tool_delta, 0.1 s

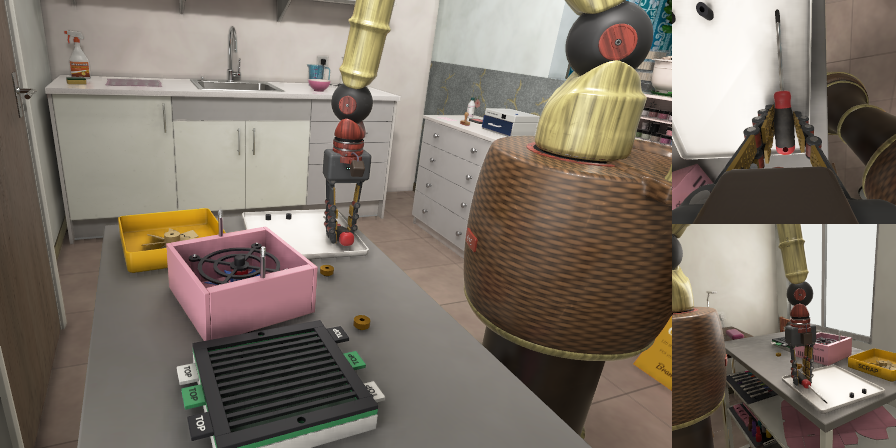R 40 405 967, 0 100 0, 96 0 27, 30. Camera 434, 3 37 93, 100 -7 0

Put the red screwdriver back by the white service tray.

R500500500500500500514
